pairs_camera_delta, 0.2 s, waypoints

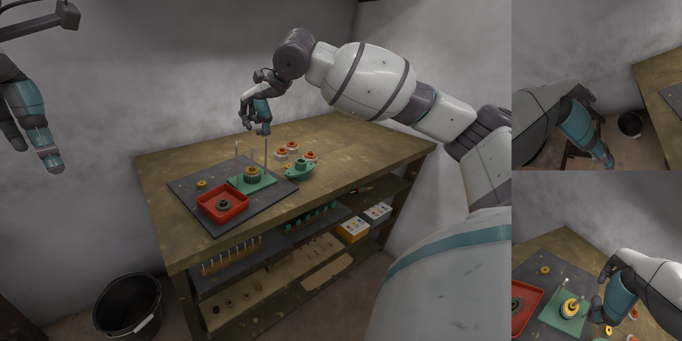R -2 -118 678, -2 84 54, -59 -45 68, 16, tips 24 32 133, 26 84 135, 9 54 92. L -361 -34 368, 0 85 53, 79 33 -52, 119, tips 22 14 152, 30 -130 154, 6 -130 154. Camera 449, 0 -85 -53

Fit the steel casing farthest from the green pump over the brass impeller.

R: position x=+21 y=-29 z=+19 rotation rx=-0.1 ry=+0.1 rz=-0.1 grip=-1 thumb thumb_x=+0 thumb_y=+1 thumb_z=+0 index index_x=+0 index_y=+0 index_z=+0 middle middle_x=+0 middle_y=+0 middle_z=-1 | L: position x=+0 y=+0 z=+0
